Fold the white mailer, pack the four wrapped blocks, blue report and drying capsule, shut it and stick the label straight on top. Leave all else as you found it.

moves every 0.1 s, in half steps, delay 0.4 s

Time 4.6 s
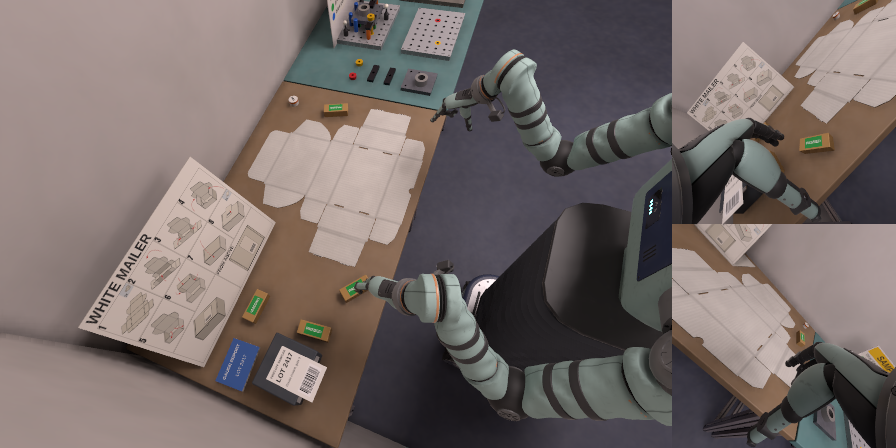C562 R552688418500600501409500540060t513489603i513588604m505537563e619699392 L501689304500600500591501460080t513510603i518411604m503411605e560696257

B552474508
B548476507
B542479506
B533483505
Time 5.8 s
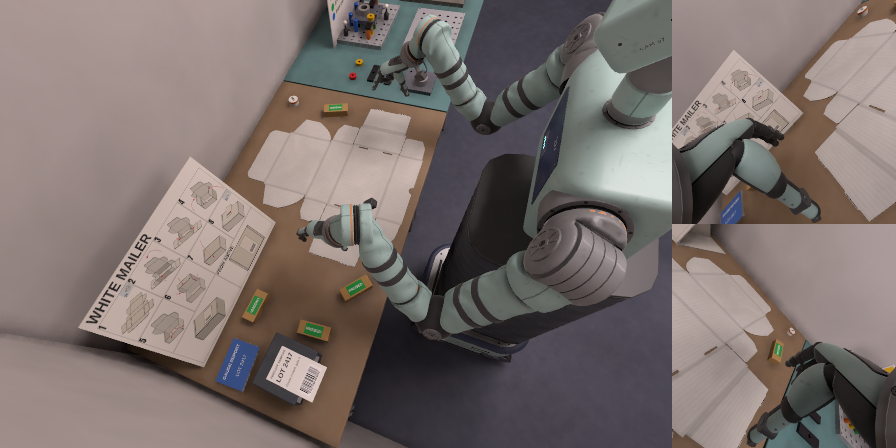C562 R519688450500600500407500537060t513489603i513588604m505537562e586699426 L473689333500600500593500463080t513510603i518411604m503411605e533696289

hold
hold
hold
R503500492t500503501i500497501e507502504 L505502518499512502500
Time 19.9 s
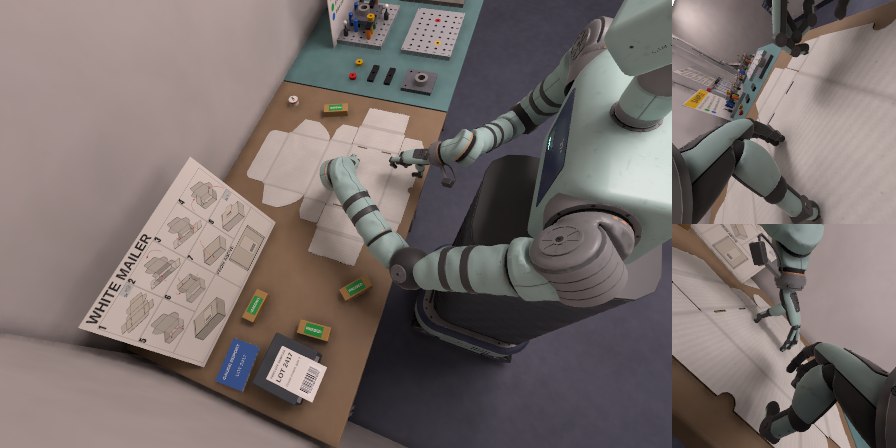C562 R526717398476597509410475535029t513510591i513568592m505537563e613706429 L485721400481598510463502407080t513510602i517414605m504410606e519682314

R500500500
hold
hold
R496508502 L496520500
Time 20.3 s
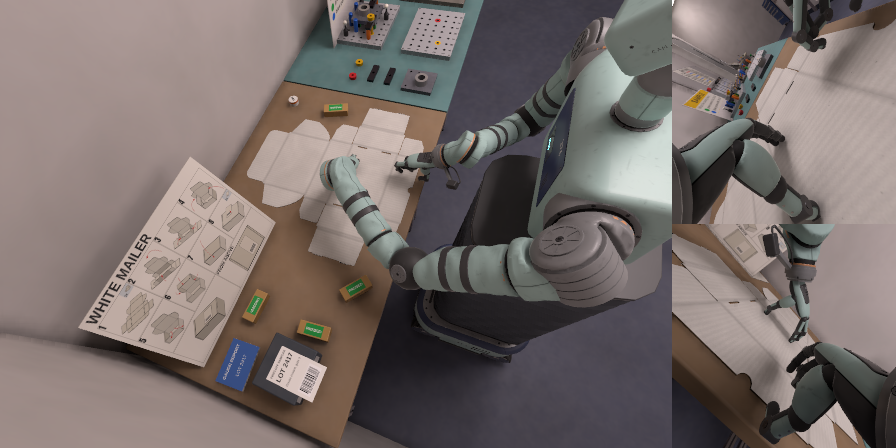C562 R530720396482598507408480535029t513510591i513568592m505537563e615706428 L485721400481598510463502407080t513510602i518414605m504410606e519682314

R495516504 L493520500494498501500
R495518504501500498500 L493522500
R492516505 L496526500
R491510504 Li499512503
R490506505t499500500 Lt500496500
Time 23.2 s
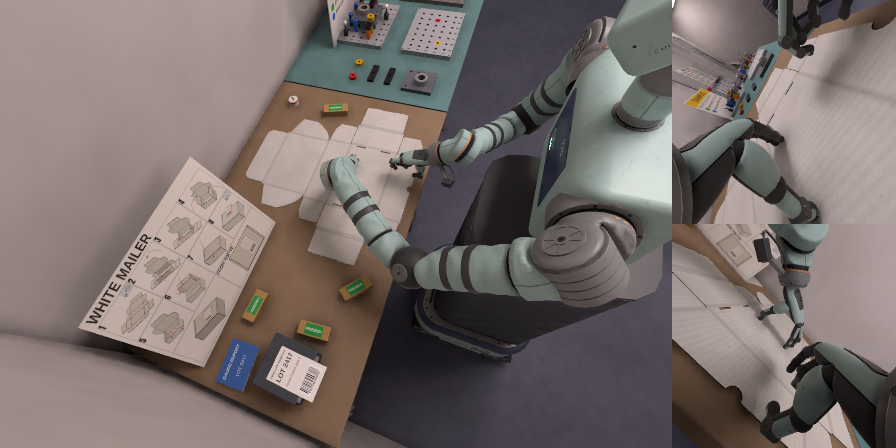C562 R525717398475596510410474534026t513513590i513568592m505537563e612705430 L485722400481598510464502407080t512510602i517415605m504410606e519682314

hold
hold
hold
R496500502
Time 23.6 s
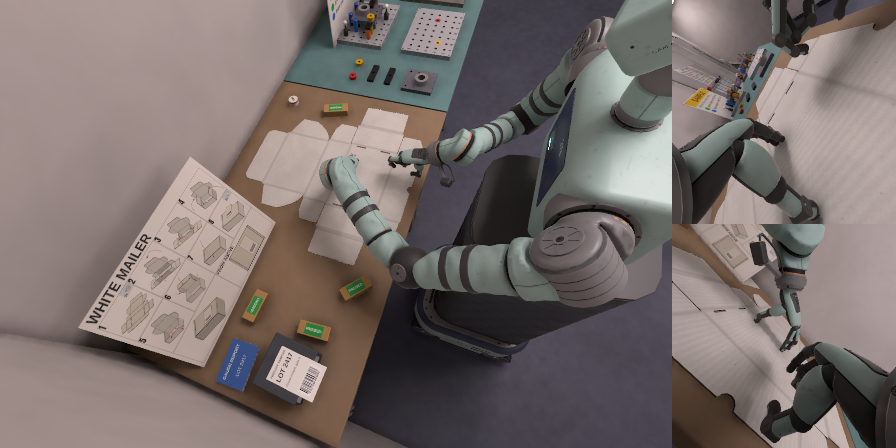C562 R524716399475596511410472535029t513511591i513568592m505537563e612705430 L484721400481598510464502407080t512509602i517415605m504410606e519682314

hold
hold
hold
hold
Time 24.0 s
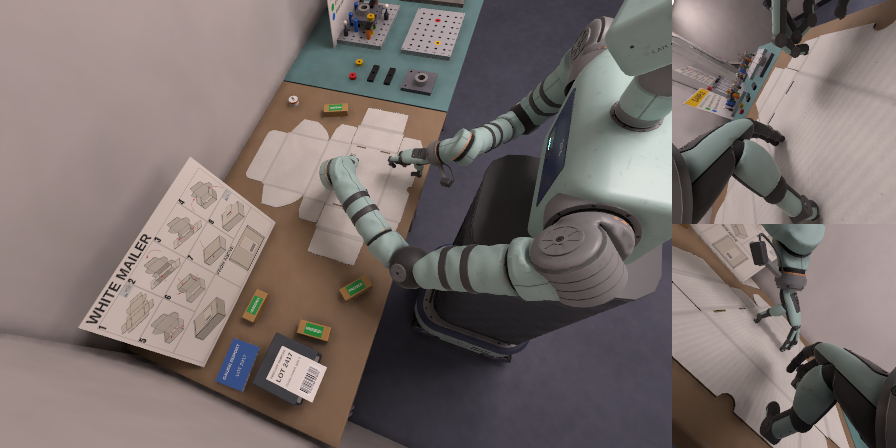C562 R524716399475596511410472535030t513510591i513568592m505537563e611705430 L484721400481598510464502407080t512509602i517414605m504410606e519682314

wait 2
Li504512503
R501500503
R510508499496498495500
R518516495495498490500e512502500 Lt504497501i504512502
R520516494495500490500e509504496
R517514496496500491500e512504493 Li504511502
R508508498 Lt504497500
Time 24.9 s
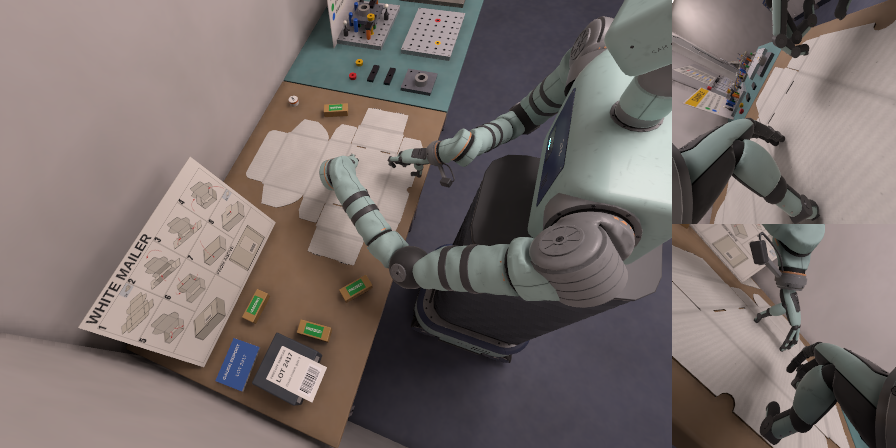C562 R525717398476597509410474535030t513510591i513568592m505537563e612705430 L484721400481598509464502407080t513509602i517415605m504410606e519682314

Li504511502
hold
hold
hold
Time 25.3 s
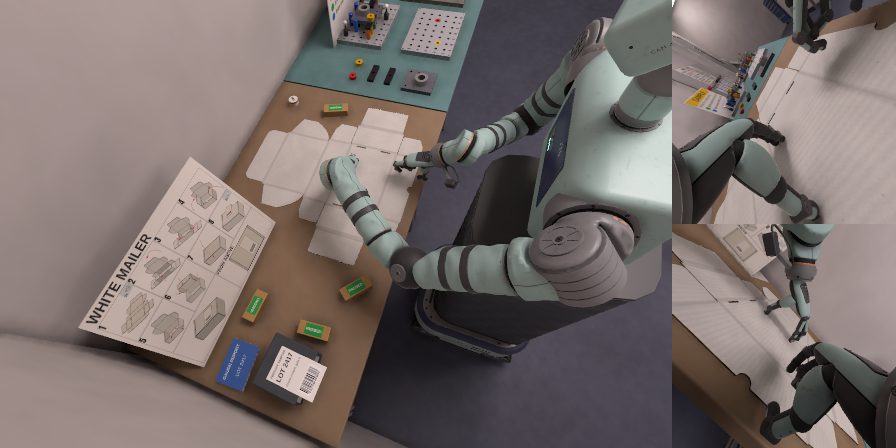C562 R529720397482598507408481535030t513510591i513568592m505537563e615706429 L484721400481598510464502407080t513510602i518415605m504410606e519682314

R499506502 L496522500
R496514502 L493520500
R495518504 L493522500t503496501
R492518505 L496526500i501512502
R491512504
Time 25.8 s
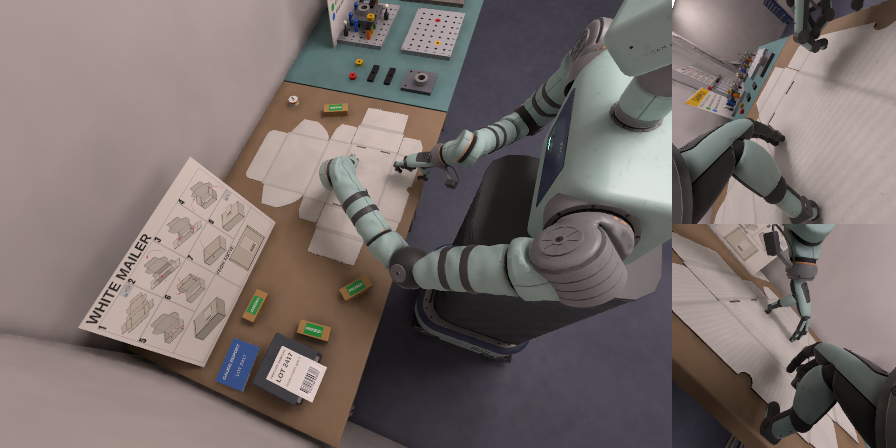C562 R529721397482598507408481535030t513510591i513568592m505537563e615706429 L484721400481598510464502407080t514510602i519414605m504410606e519682314

R491506504 L497526498494498501500t500495501
R487506506 Li500512502
R486506508 Li499512503
R486506508
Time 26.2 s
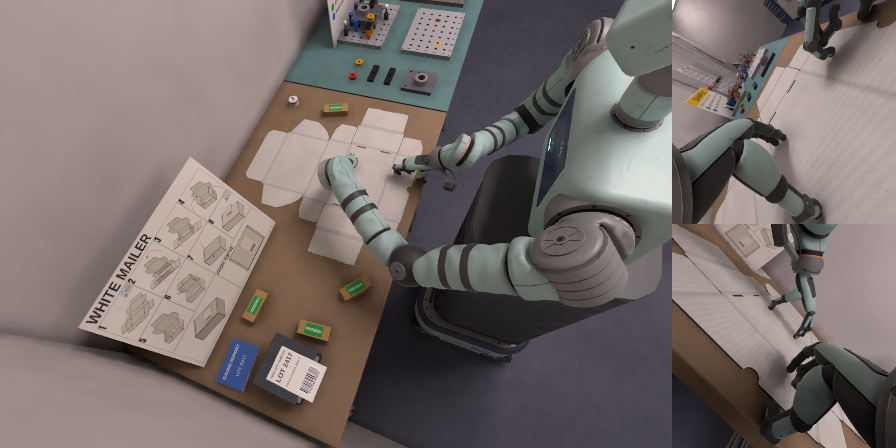C562 R528724397482598507408480535030t513510591i513568592m505537563e615706430 L484721401481598510464502407080t515510602i520415605m504410606e519681315

R486506508 Li499511502
R486506508 L496526500
R486506508t500501500 L496526500
R487504509 L496526500t502496501i500511502
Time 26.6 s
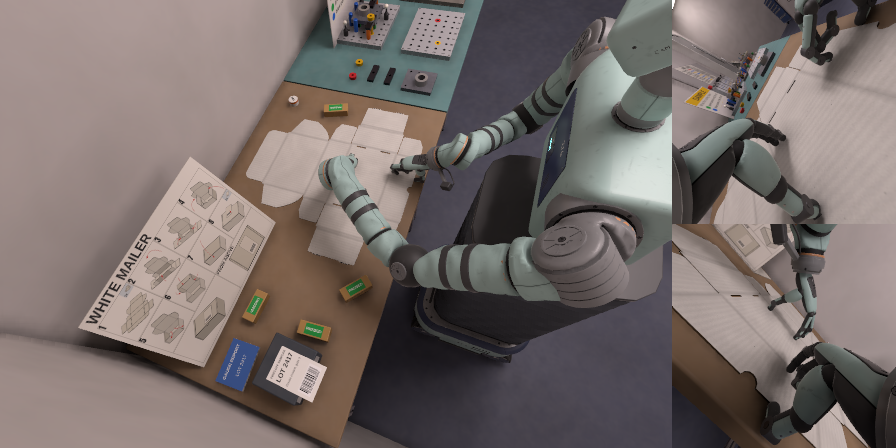C562 R527724398482598507408481535030t513510591i513568592m505537563e613705430 L484721400481598509465502407080t514509602i519415606m504410606e519681315

R488502507
R488500507t500503500 L496526500
R490496505t500504499
R491494504t500505499 Lt504496501
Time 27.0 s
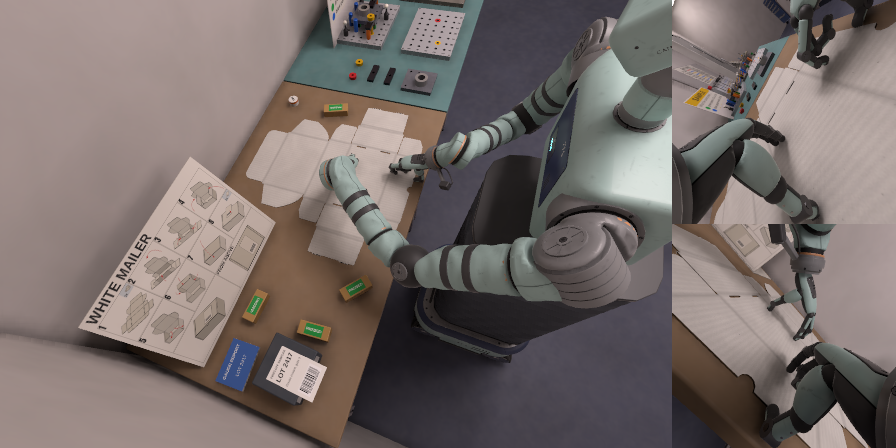C562 R526724398482598507408481535032t513508591i513568592m505537563e612705430 L484721400481598509464502407080t512509602i517415605m504410606e519681315

R491492504e494498506
R490490505501500503500t500506498 Lt504497500i502511502
R490488505502500504500
R491486504502500504500t501506497 Lt505497500
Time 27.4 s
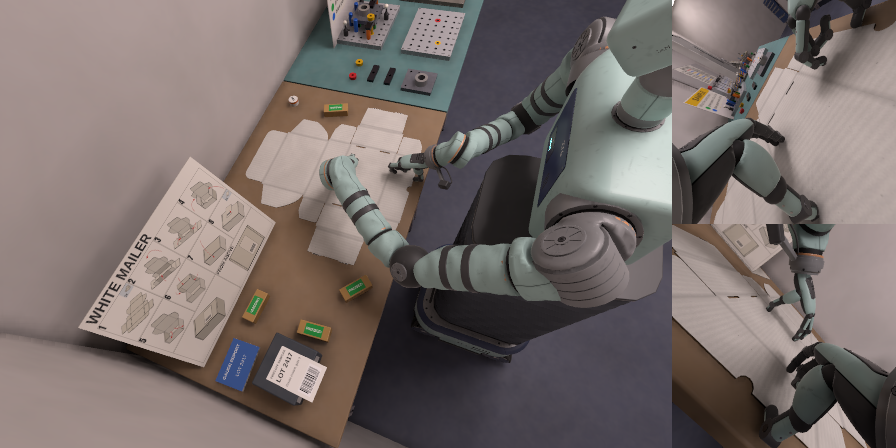C562 R526723398482598507408481535032t513508592i513568592m505537563e612705430 L484721400481598509464502407080t512509602i517415605m504410606e519681315

R493488503502500504500t500501499 Li503511502
R496488502501500506500t500498501 Li503511502
R496486502501500506500
R495484504501500506500t500497501
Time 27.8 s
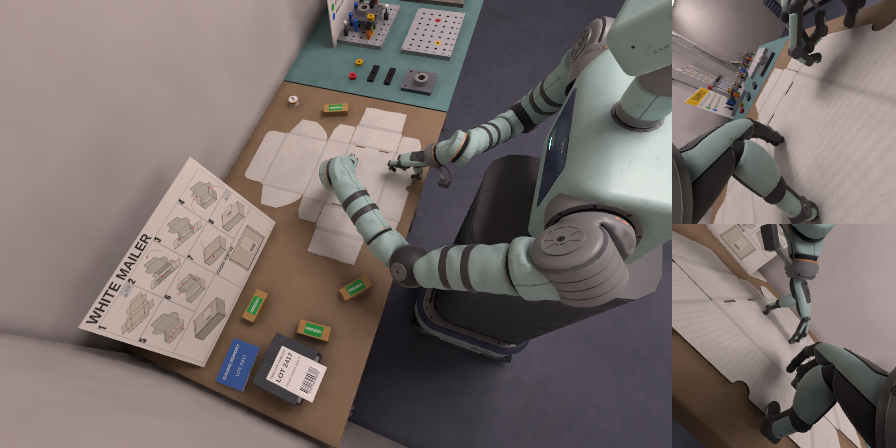C562 R524720399479597508409478534026t513513590i513568592m505537563e611705431 L484722401481598510465502407080t512510602i517415605m504410606e519681315

R493484503501500506500 Lt504496501i503512502
Rt500499500
hold
Li504513503
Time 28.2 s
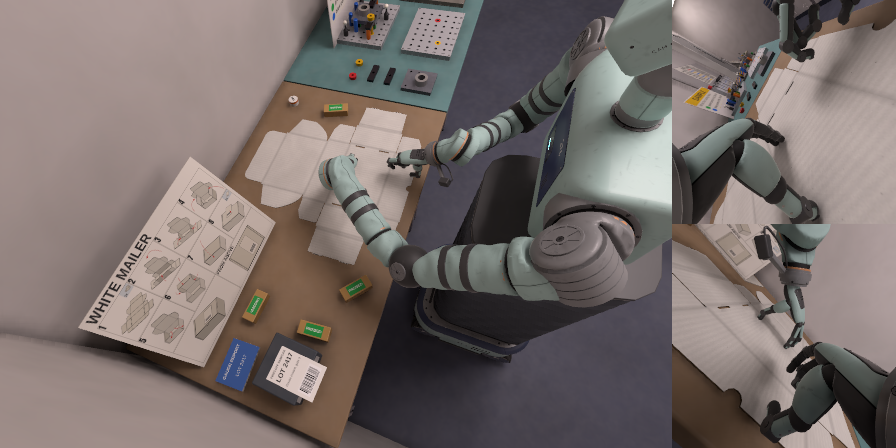C562 R524717399475596510410473534029t513511591i513568592m505537563e611705431 L484722401481598509465502406080t512510602i517415605m504410606e519681315

Lt504495501
hold
Li504512502
hold
R499498502
hold
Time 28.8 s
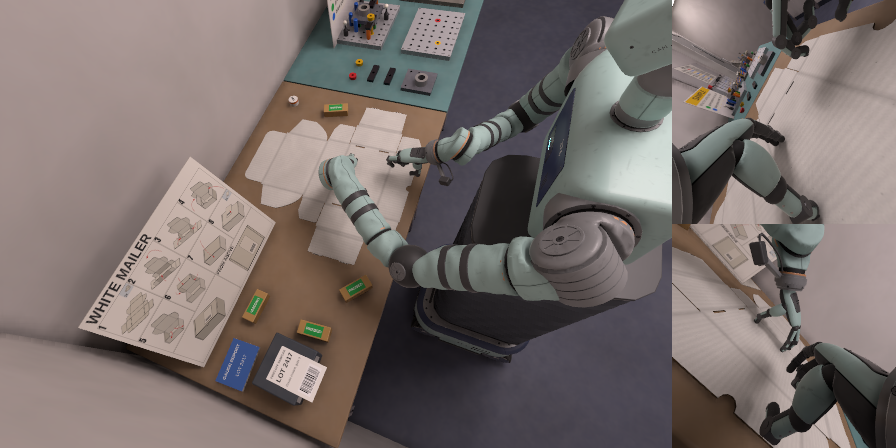C562 R523716399474596510410472534030t513510591i513568592m505537563e611705431 L484721401481598509465502406080t513509602i517415605m504410606e519681315

R503504499499500497500
R514512497498500492500
R521516497496498488500
R521516497496498491500e513502501
R514512497497500493500e508500503
R504504500498500496500e503500499
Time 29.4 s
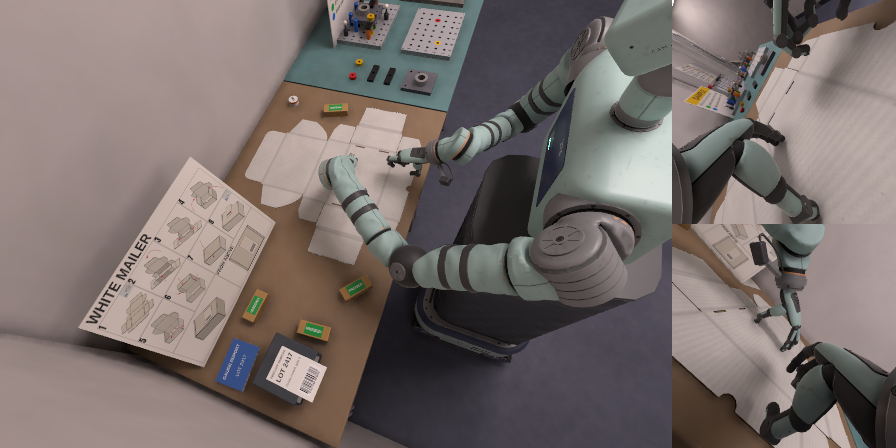C562 R524717399476597509410474534030t513510591i513568592m505537563e612705430 L484721401481598509465502406080t513509602i517414605m504410606e519681315

hold
hold
hold
Lt504496501
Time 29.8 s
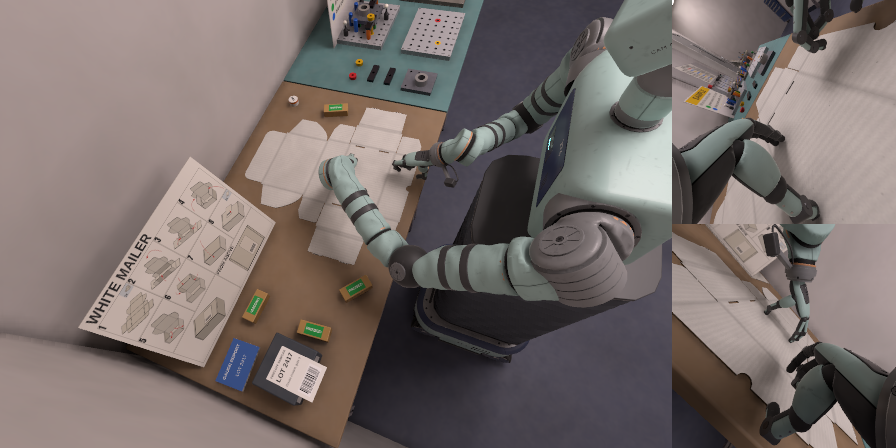C562 R529720398482598507408480534030t513510591i513568592m505537563e614705430 L484721401481598509465502406080t513509602i517414605m504410606e519681315

hold
hold
L500526496
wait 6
Lt504497501
hold
Lt504497500
Li504512503
hold
hold
Li504512502
hold
Lt504497501i505511502
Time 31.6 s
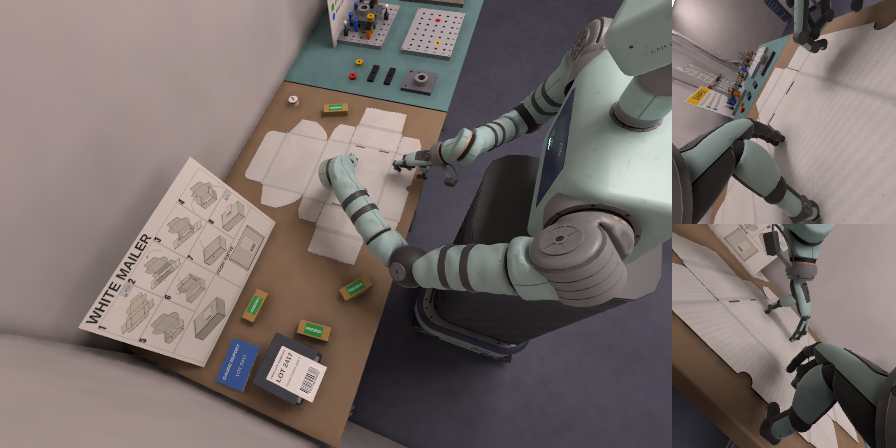C562 R529720398482598507408481534030t513510591i513568592m505537563e614705430 L484721401481598509465502406080t513509602i517415605m504410606e519681315

hold
Li505512502
Lt504496501
Li504512502
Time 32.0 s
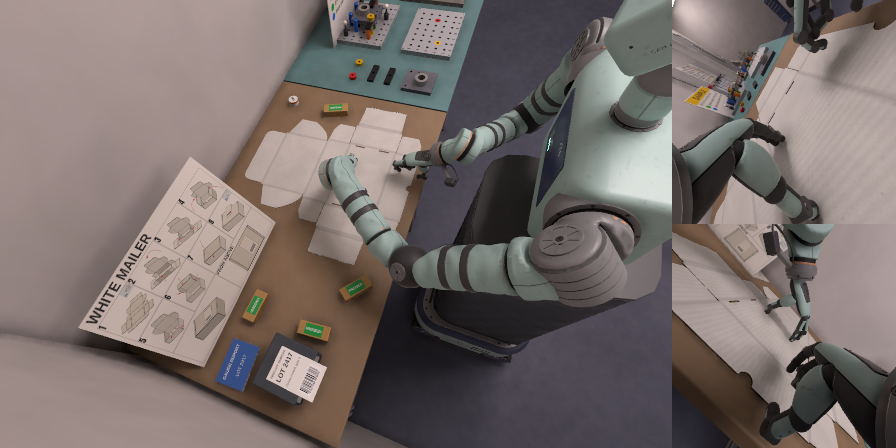C562 R529720398482598507408481534030t513510591i513568592m505537563e614705430 L484721401481598509465502406080t513510602i518415605m504410606e519681315

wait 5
Lt504497501
hold
hold
Lt504497500
Li504512503
hold
R499504502 L500524496
R499512502 Li504512502
R496516502 L502522497t504497501
R493518503 Li504511502
R492514505
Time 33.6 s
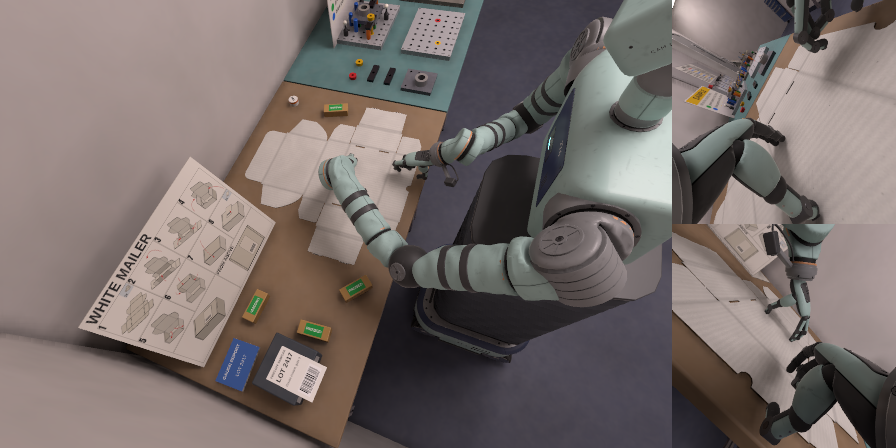C562 R529720398482598507408481534030t513510591i513568592m505537563e614705431 L484721401481598509465502406080t513509602i518415605m504410606e519681315

R492506502 Lt504496501
R491506504 Li504512502
R488506507
R488506507 Li504512502
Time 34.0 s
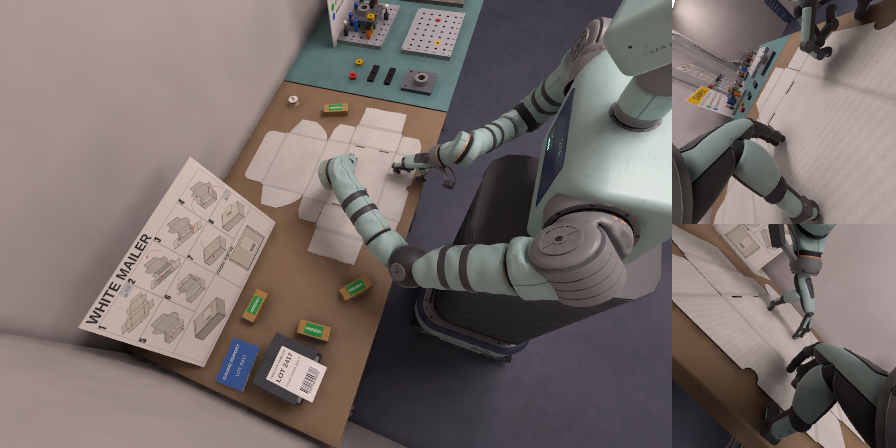C562 R528724398482598507408481534030t513510591i513568592m505537563e614705431 L484721401481598509465502406080t513510602i518415605m504410606e519681315

R490506505
R491506504
R490506505 L502522497
Lt504497501
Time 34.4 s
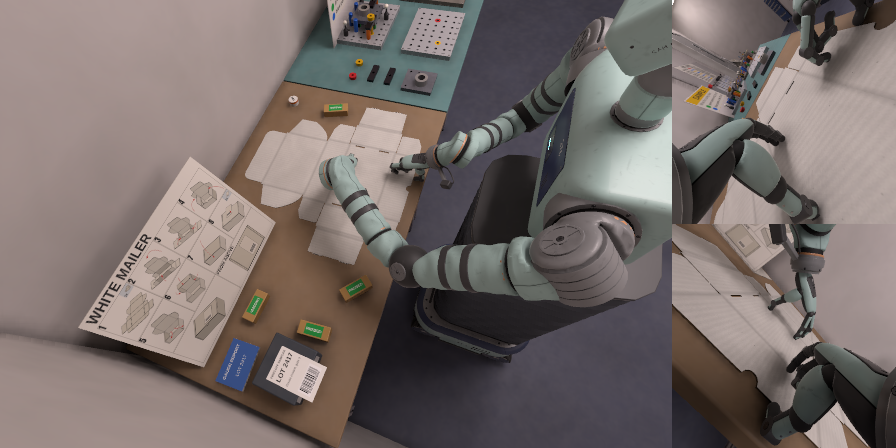C562 R526724399482598506408481534030t513510591i513568592m505537563e613705431 L484721401481598509465502406080t513509602i518414605m504410606e519681315

R492502505t501502499 L502522497t505497500
R492500505t501503499 L503522495
R491498504
R492494502t501504499
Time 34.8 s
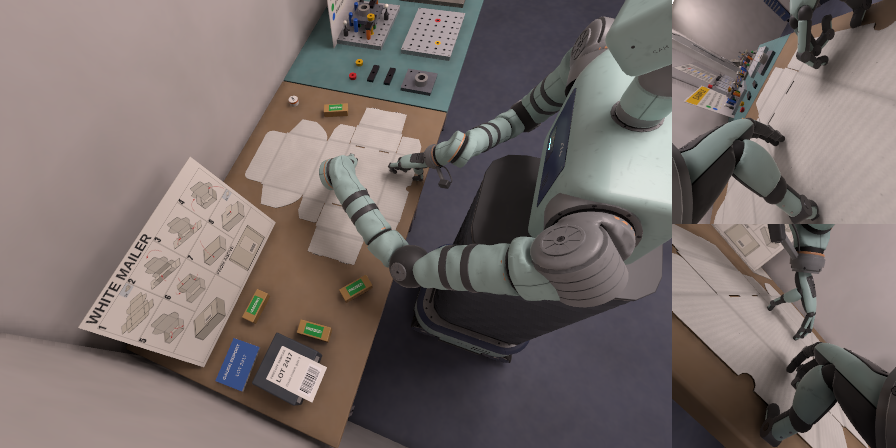C562 R526724399482598506408481534032t512508591i513568592m505537563e612705431 L484721401481598509465502406080t512509602i517414605m504410606e519682315

R492490502
R492488502501500503500t500505498 Li506513503
R492486502502500504500t500506498 Lt505497501
R492486502502500504500t500507497 Li506512503
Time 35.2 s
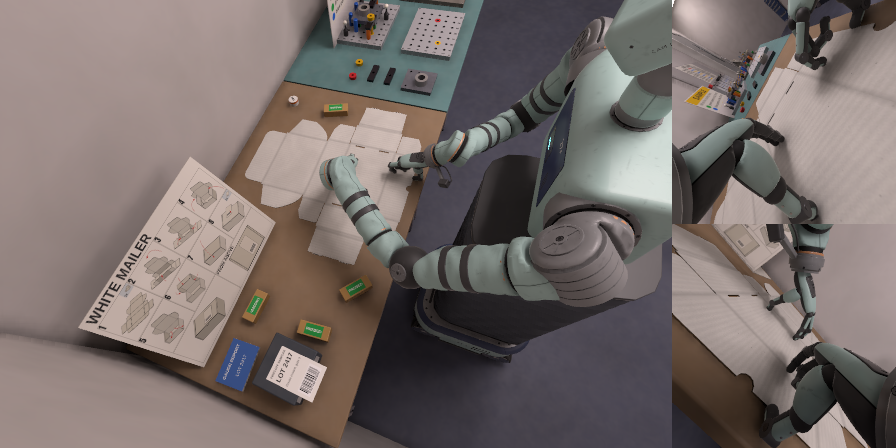C562 R525723399482598507408481534032t513508592i513568592m505537563e612705431 L484722400481598509466502406080t512509602i516414605m504410606e519682314

R491484504501502506500
R490484505501502506500e491496506 Li507512502
R488484504501500506500t500507497
R486484503503500507500t500507496
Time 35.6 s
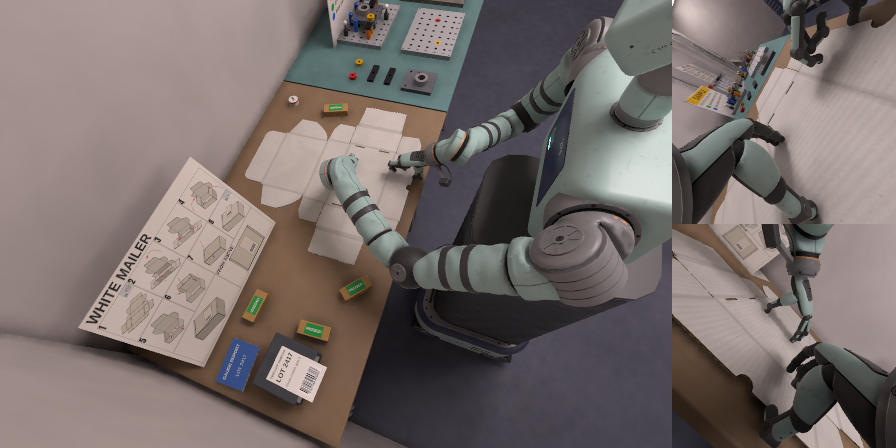C562 R525721399480598507408479533032t513508592i513568592m505537563e612705431 L484722400481598509466502406080t511509602i516415605m504410606e519682314

R485484505503502507500
R487488506
hold
R488500504502500501500
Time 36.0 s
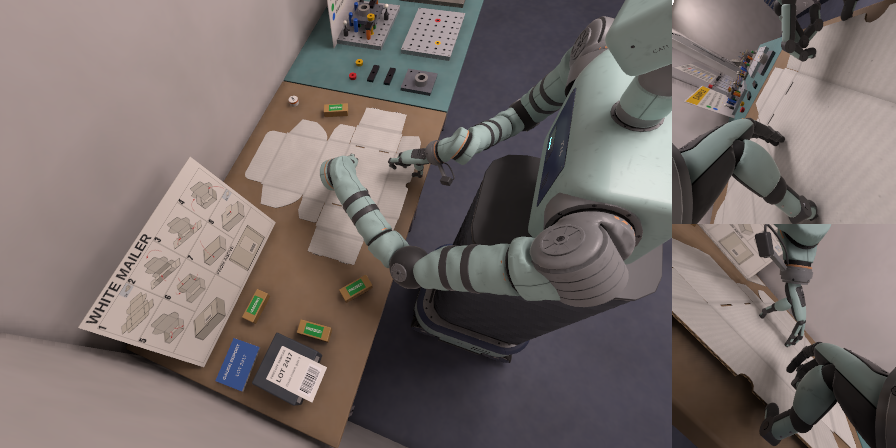C562 R525718399476597509409474533030t513510591i513568592m505537563e612705432 L484721400481598509466502406080t511509602i517415605m504410606e519682314

Rt500502498 Li507512502
Rt500502498
Lt506498500
Rt500501499
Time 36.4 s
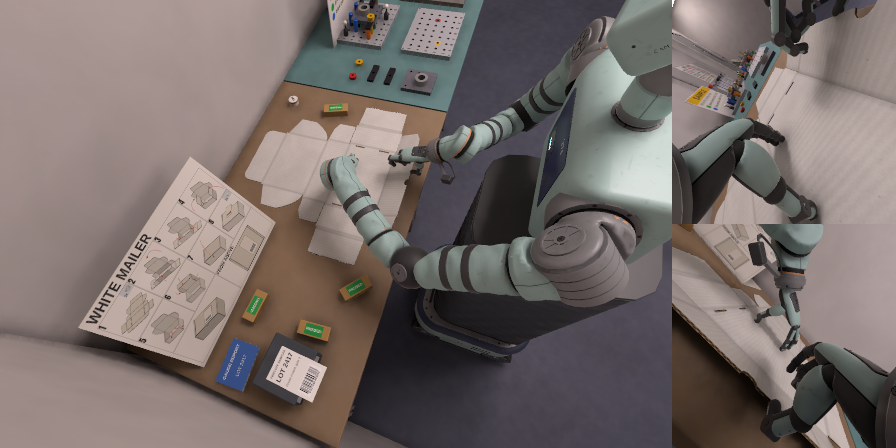C562 R524716400474596510410473533027t513512590i513568592m505537563e611705432 L484721400481598509466502406080t511508602i517415605m504410606e519682314

Li507513503
Rt500501499
Rt500501499
L502522497i507512502
hold
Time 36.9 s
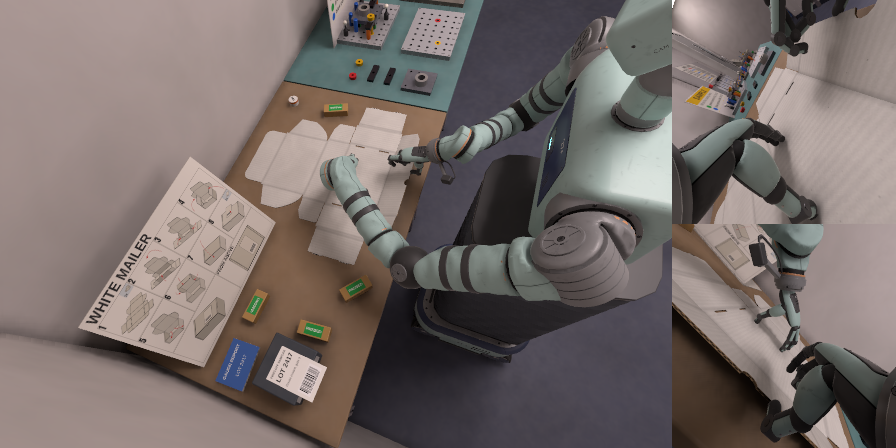C562 R524716400474596510409473533029t513511590i513568592m505537563e611705432 L484721400481598510466502406080t512508602i518415605m504410606e519682314

Lt505498501
hold
Lt505497501
hold
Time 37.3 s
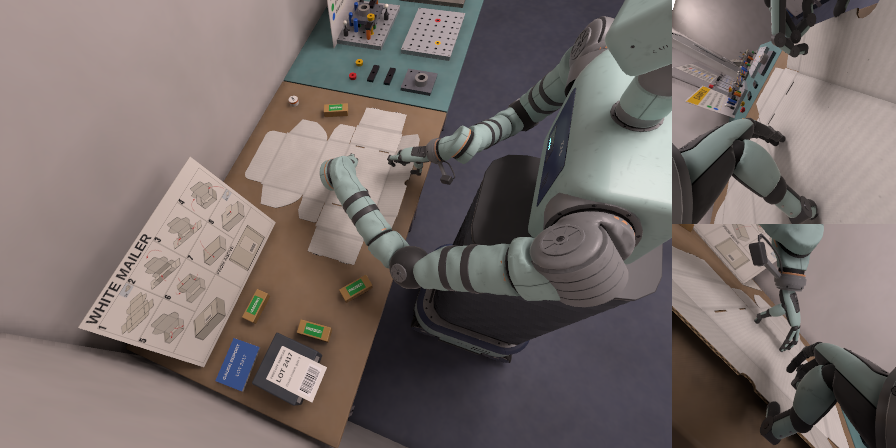C562 R524716400474596510410473533030t513510591i513568592m505537563e611705432 L484721401481598510466503406080t512509602i518415605m504410606e519682314

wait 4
Lt505498500
hold
Li506512502
R492500505
R490498505
R487490506501500503500
R484482506501500506500 Lt505498501
R479478508501502506500
R475478510502502504500
R471478512502500504500
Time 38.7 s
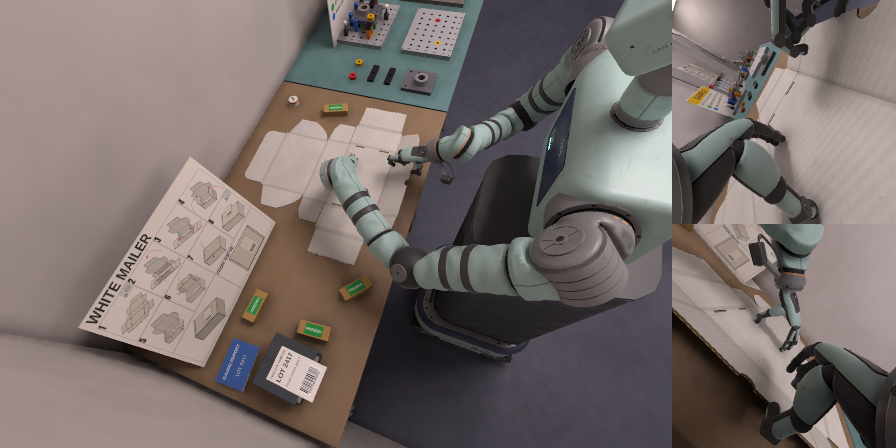C562 R524715400474596510410472533030t513510591i513568592m505537563e611704432 L484721400481598510466503406080t512508602i518415605m504410606e519682314

R466480512
R463484514e469492508
R463490517499500497500t500502499e469490511
R465498525
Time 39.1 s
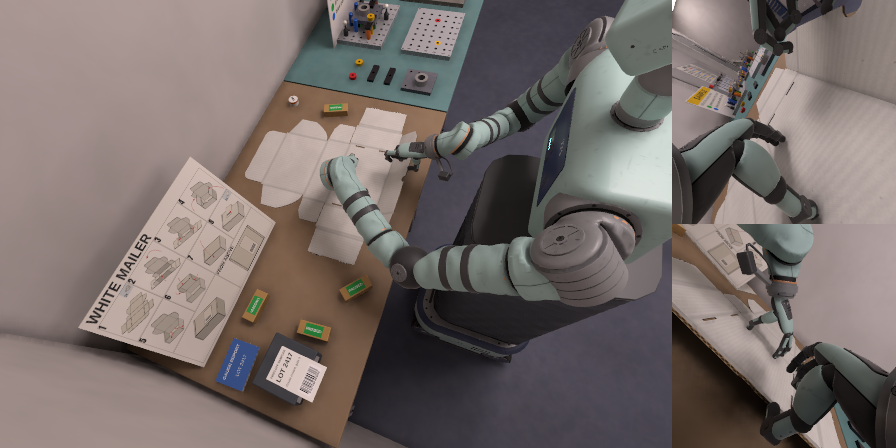C562 R521710401471595511411469533030t513510591i513568592m505537563e607704432 L484721401481598510466503406080t512509602i518415605m504410606e519682314

R468504532498502496500
R475506536499502494500t499499500 Li505511502
R478504538498500496500 L503522495
R478510543t498498500 L503518495
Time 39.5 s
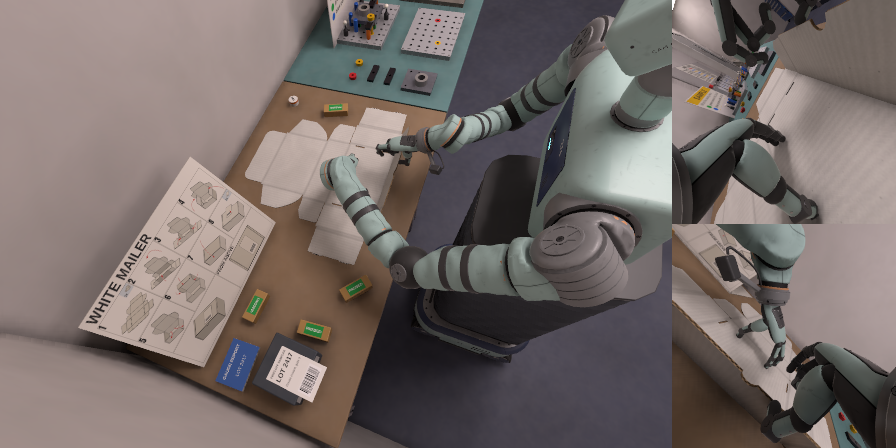C562 R513707404472596510410470532028t513512590i513568592m505537563e601702433 L484721401481598510466503406080t512509602i518415605m504410606e519682314

R479510541501500498500 L503514495
R480508539 Li504511502
R480508535e495482530
R481510526
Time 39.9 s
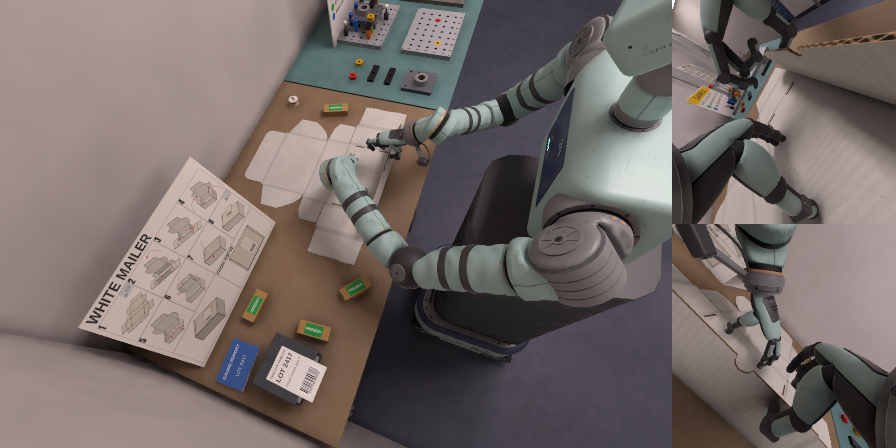C562 R509708411475597509410474534029t514511590i513568592m505537563e599700437 L484721401481598509466502406080t513508602i518415605m504410606e519682314

R482512517
R483512513t498501500 Li503511502
R486510508
R488510504t498501499
